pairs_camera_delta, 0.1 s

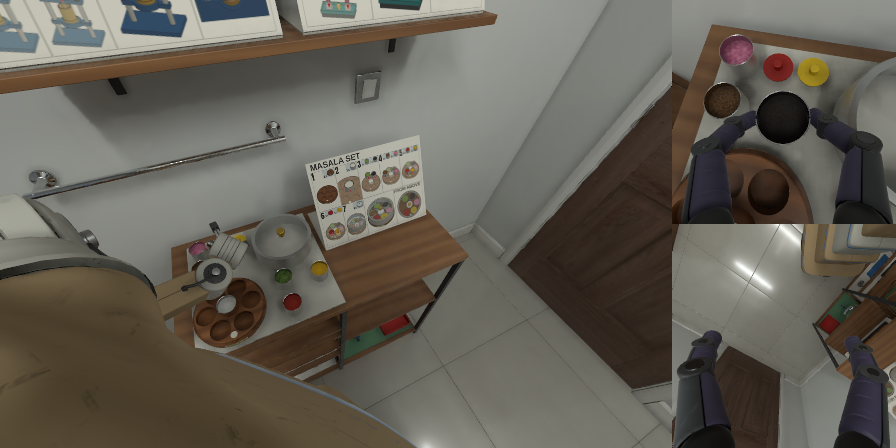R 492 231 184, 0 65 76, -84 -42 36, 126, tips 0 -74 146, 0 74 147. L -329 91 803, -38 13 92, 80 -46 39, 48, tips 0 32 146, 0 -33 147. Base. Head 33 49. Camera 758, 0 -65 -76

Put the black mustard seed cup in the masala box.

R: position x=+0 y=+0 z=+0 rotation rx=+0.1 ry=+0.1 rz=+0.0 | L: position x=+13 y=+12 z=-38 rotation rx=+0.0 ry=+3.3 rz=+3.8 grip=-15 thumb thumb_x=+0 thumb_y=-15 thumb_z=-3 index index_x=+0 index_y=+20 index_z=-5 | base forward=+0 left=+0 turn_left=+0.0 | head pan=-0.1 tilt=+0.0
